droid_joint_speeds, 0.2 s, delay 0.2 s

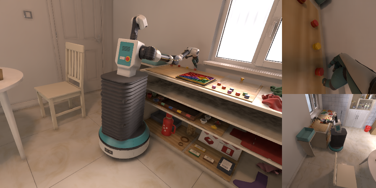R joints 84 23 42 18 -68 -54, 762 -495 865, 23 -42 -88, 90 44 2, 24, tips 15 20 125, 15 74 125, 6 44 74, -10 40 66, -21 39 60. Torso joints 160. Base. Camera -1127 -733 1215, 82 41 -40, 48 -88 7

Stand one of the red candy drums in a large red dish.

[0.01, 0.00, -0.02, 0.00, 0.01, -0.01, 0.75, 0.000, 0.000, 0.000, 0.000, 0.000, 0.000, 0.000, 0.000, 0.000, 0.000, 0.000, 0.000, 0.000, 0.000, 0.000, 0.000, 0.000, 0.000, 0.00]
